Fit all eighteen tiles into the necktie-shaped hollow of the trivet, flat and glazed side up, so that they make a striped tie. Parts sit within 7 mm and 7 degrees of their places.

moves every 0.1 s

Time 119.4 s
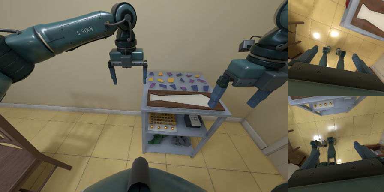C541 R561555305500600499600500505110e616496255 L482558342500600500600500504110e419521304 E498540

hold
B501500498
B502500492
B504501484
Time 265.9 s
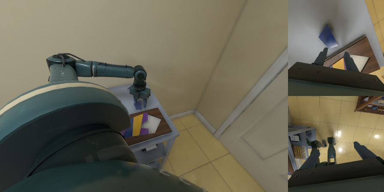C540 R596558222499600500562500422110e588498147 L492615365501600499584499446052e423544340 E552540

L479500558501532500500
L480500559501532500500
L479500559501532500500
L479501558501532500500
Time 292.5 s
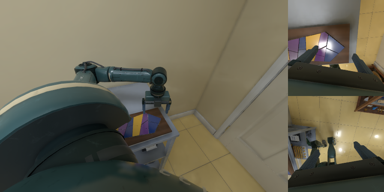C540 R596558222499600500562500422110e588498147 L515608342501600500600499501109e439555348 E552540

L500465500
L500469500
L500477499
L500485499
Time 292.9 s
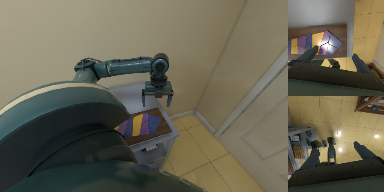C540 R596558222499600500562500422110e588498147 L514594341501600500600499501109e440553349 E552540

L500493500
hold
hold
hold
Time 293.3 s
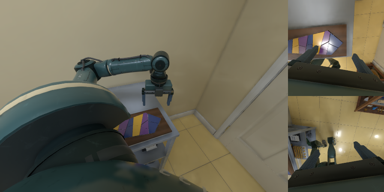C540 R596558222499600500562500422110e588498147 L514593341501600500600499501109e440552349 E552540

hold
hold
hold
hold
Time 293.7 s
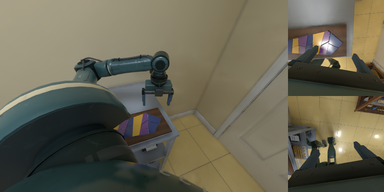C540 R596558222499600500562500422110e588498147 L514593341501600500600499501109e440552349 E552540

done
